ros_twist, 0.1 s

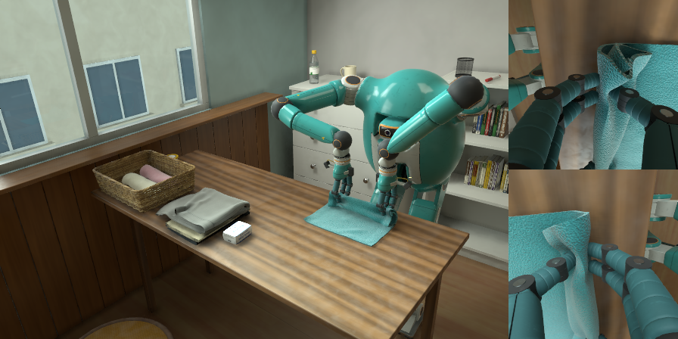R 357 -97 802, -8 0 -100, -100 4 8, 9, tips 0 -26 145, 12 -1 145, -12 0 146. L 357 84 805, -9 1 -100, 100 -3 -9, 8, tips 0 25 145, 12 0 146, -12 1 146. Base. Camera 1623 623 1557, -67 -62 -40, -66 75 -6

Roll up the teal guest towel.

right_twist: {linear: {x: 0.031, y: -0.001, z: 0.023}, angular: {x: 0.05, y: 0.64, z: 0.00}}
right_gripper: {position: 0.000}
right_thumb: {thumb_x: 0.000, thumb_y: 0.000, thumb_z: 0.000}
right_index: {index_x: 0.000, index_y: -0.011, index_z: -0.003}
right_middle: {middle_x: 0.000, middle_y: 0.000, middle_z: 0.000}
left_twist: {linear: {x: 0.031, y: -0.001, z: 0.019}, angular: {x: 0.04, y: 0.58, z: -0.03}}
left_gripper: {position: 0.000}
left_thumb: {thumb_x: 0.000, thumb_y: 0.000, thumb_z: 0.000}
left_index: {index_x: 0.000, index_y: 0.000, index_z: 0.000}
left_middle: {middle_x: 0.000, middle_y: 0.000, middle_z: 0.000}
cmd_vel: {linear: {x: 0.000, y: 0.000}, angular: {z: 0.00}}
